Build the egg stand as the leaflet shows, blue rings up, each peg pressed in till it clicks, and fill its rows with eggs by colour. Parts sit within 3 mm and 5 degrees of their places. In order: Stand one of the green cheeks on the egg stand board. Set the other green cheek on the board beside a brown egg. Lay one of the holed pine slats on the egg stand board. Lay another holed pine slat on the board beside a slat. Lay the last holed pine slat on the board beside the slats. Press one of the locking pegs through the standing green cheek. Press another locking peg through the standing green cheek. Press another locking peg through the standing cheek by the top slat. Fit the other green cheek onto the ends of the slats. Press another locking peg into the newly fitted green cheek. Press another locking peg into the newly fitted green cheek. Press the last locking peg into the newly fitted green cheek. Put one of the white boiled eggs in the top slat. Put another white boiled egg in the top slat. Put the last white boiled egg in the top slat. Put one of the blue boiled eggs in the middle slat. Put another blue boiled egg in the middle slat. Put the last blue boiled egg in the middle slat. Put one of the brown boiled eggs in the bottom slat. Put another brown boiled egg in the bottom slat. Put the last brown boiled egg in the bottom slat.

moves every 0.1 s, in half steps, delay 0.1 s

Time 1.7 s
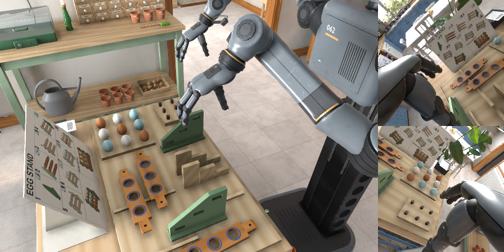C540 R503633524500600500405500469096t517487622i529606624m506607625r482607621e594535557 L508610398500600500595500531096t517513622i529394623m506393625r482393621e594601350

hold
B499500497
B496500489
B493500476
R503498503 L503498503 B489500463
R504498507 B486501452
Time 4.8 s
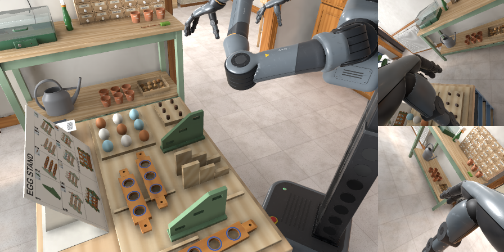C540 R601633619500600500412500548096t517487622i529606623m506607625r482607621e688535576 L513610528500600500588500452096t517513622i529394623m506393625r482393621e537601433

B564499490
B561499490
B556500491
B549500493
B541500493
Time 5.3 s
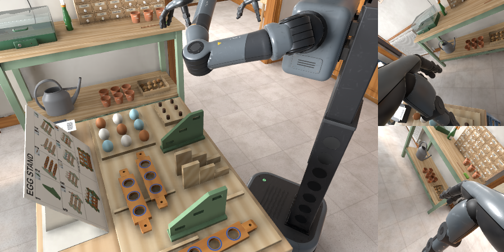C540 R578633638500600500414501552096t517487622i529606623m506607625r482607621e664535591 L487611551500600499586499449096t517513622i529394623m506393625r482393621e507601455

B531500493
B519500496
hold
B501500506
B500500515
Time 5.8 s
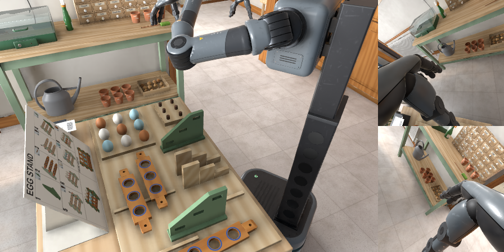C540 R569634647501600499415501553096t517487622i529606623m506607625r482607621e654535598 L475611562501600499585499447096t517513622i529394623m506393625r482393621e494601465

L501498497 B500500526
R491502499 L494504500 B500500535
B501500544
L497502497 B501500551
B501500557
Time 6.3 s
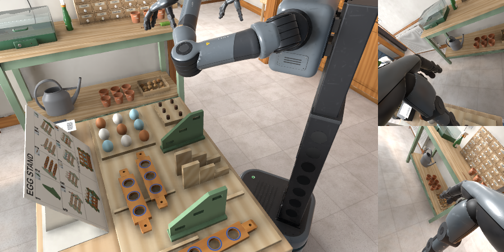C540 R552633640500600500410500543096t517487622i529606623m506607625r482607621e643535601 L469611545500600499590499457096t517513622i529394623m506393625r482393621e498601453

L503498495 B501500563
R501498497 B502500570
R497500499 L497500499 B502500575
B502500579
B501500581
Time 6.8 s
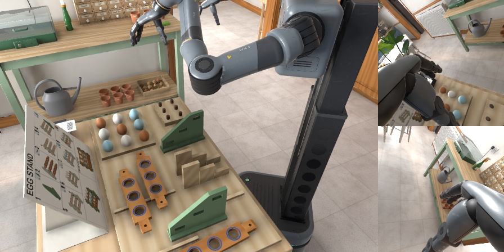C540 R517633621500600500402500519096t517487622i529606623m506607625r482607621e616535606 L461611507500600500598500481096t517513622i529394623m506393625r482393621e511601427

B501500583
B501500583
R502498499 L504498499 B502500583
B502500581
B502500578
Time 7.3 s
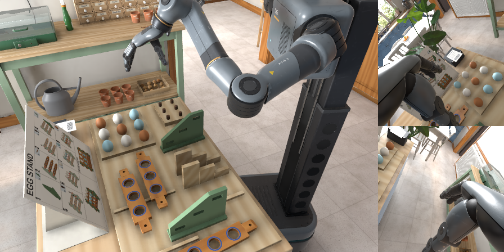C540 R483633586500600500401500489096t517487622i529606623m506607625r482607621e582535602 L464610461500600500599500512096t517513622i529394623m506393625r482393621e535601400

B501500573
B501500567
L503498501 B501500561
B501500554
R501500502 L499500503 B501500547
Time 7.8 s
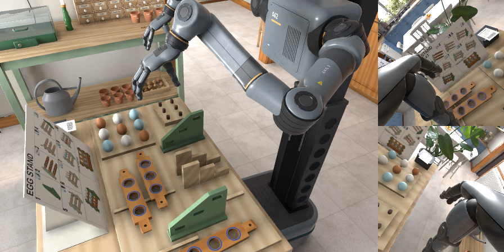C540 R464633551500600500407500464096t517487622i529606623m506607625r482607621e555535590 L477610425500600500593500536096t517513622i529394623m506393625r482393621e563601383

B501500538
R501500504 L499500503 B501500529
B501500519
L499498504 B500500509
R499500503
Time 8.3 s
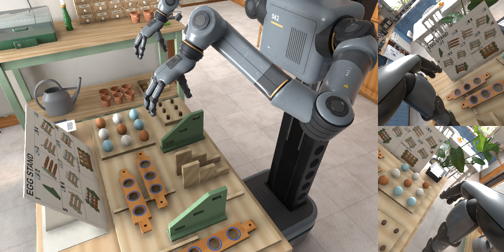C540 R458633534500600500411500454096t517487622i529606623m506607625r482607621e543535582 L485611410500600500588500547096t517513622i529394623m506393625r482393621e577601378

hold
R501500502
hold
hold
hold
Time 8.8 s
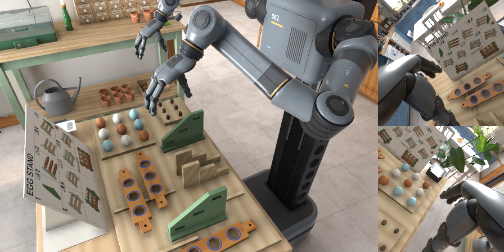C540 R458633534500600500411500454096t517487622i529606623m506607625r482607621e543535582 L485610411500600500588500547096t517513622i529394623m506393625r482393621e578601378

hold
Lr501511502
Lr504542495
Lr505563468
Lr504551450
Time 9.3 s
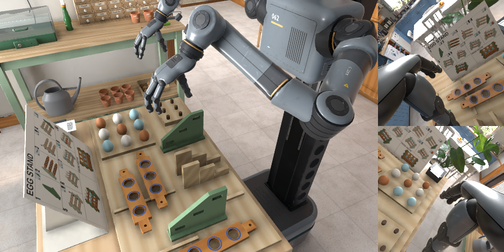C540 R458633534500600500411500454096t517487622i529606623m506607625r482607621e543535582 L485610411500600500588500547096t517513622i529394623m506393625r485423620e578601378

Lr501523457
hold
Lr500501493
Lr500499495
L503504495499496498500t500494502i499506501m500506500r500499496
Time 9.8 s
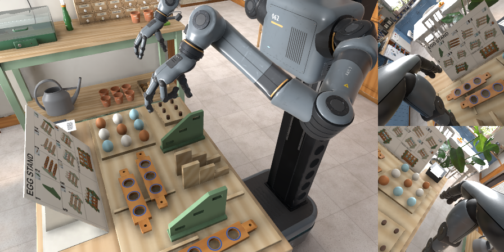C540 R458633534500600500411500454096t517487622i529606623m506607625r482607621e543535582 L485610410500600500588500547096t517513622i529394623m506393625r487461571e578601378

L505510490499488498500t500489502i499511501m500512500
L507520483499480496500t500488501i499512501m500512500
L509528476497474492500t500488500i499512500m500512500
L511532469497468491500t500490500i499512500m500512500
L512534466497466491500t500488500i499511500m500512500
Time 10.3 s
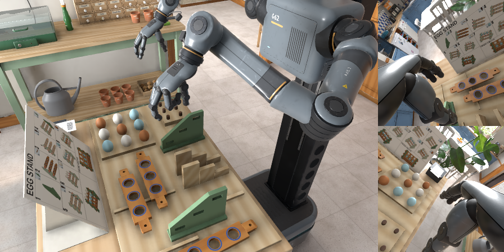C540 R458633534500600500411500454096t517487622i529606623m506607625r482607621e543535582 L487614407504600499581497558076t517499624i528408625m506407625r487460567e578602378

L513536468497464491500t500487500i499511500m500512500e498498501
L513536468497464491500t500489500i499512500m500512500e499486496
L514534466497464491500t500490500i499512500m500512500e500480494
L514536466497466491500t500491500i499506500m500505500e500478494
L514536466495466491500t500498500i500504500m500505500e497480497
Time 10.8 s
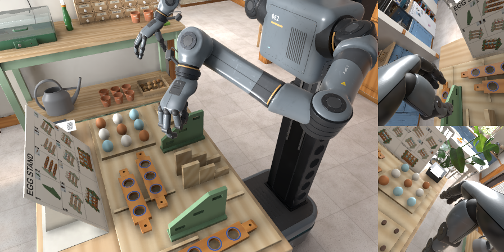C540 R458633534500600500411500454096t517487622i529606623m506607625r482607621e543535582 L491625397513599499555493583037t517481624i526429625m506428625r487460567e577601378

L512536466497464491500t500497500e494482500
L512534466497464491500t500498499i500503499e492480501
L512536466497464491500t500491498i500504499m500504499r500500498e494480500
L514536466497464491500t500499500i500501500m500501500r500501500e491484503
L514534466497466491500t500500501i500498500m500499500r500500501e489492506
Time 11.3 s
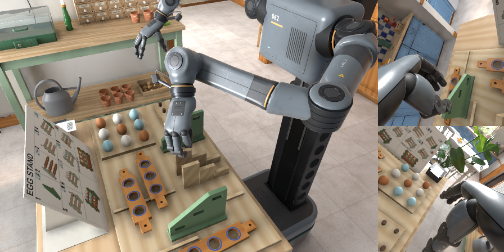C540 R458633534500600500411500454096t517487622i529606623m506607625r482607621e543535582 L494635388522598502524493597024t517474623i525433624m506433624r487460566e576595378

L512534466497466492500t500502501r500500501e487490506
L512536466497464492500e485486507
L512536466497464491500e484484510
L514536466497466491500e482488510
L512534466497466491500e479488513
